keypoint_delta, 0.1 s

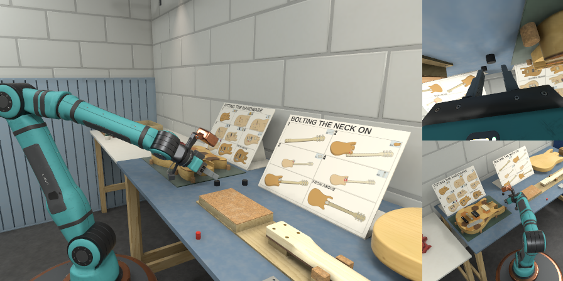R 3 358 1003, 72 60 35, -44 0 90, 38. Camera 405, 0 22 98, 100 0 0

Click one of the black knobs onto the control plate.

R506512503
